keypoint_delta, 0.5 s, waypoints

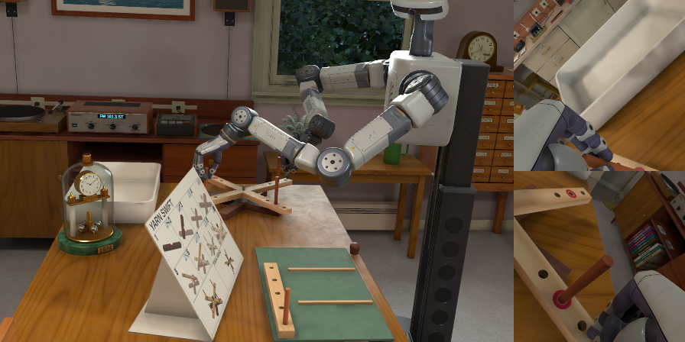R 146 674 2077, 0 100 0, -88 0 48, 0, tips 21 44 81, 17 48 125, 7 44 75, -10 40 66, -23 38 60. L -131 603 1830, -6 100 -3, 100 6 -3, 2, tips 15 -37 124, 21 -54 125, 4 -55 126, -12 -49 122, -28 -51 109. Base. Camera 747, 1 30 95, 100 -5 0

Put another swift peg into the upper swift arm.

R500502500t500500500i500500500m500500500r500500500l500500501 L502507500495499500504499500t500491497i500506498m500504498r500500500l500500500 B500500500
